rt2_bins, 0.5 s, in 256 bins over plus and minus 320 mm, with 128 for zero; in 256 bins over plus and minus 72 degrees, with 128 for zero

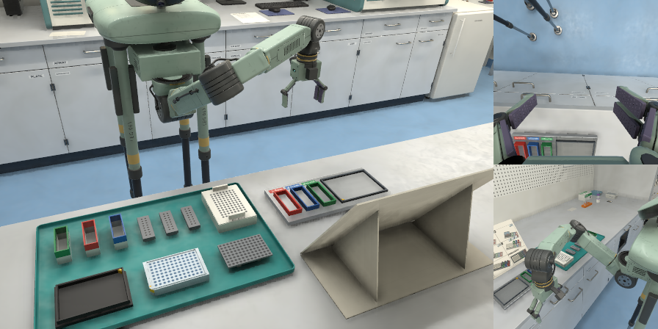R 422 383 1046, 0 0 -100, 0 100 0, 120. Base. Camera 1467 -323 1600, -76 37 -54, 42 91 3

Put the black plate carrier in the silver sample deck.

0 128 128 128 128 128 128 0 165 111 124
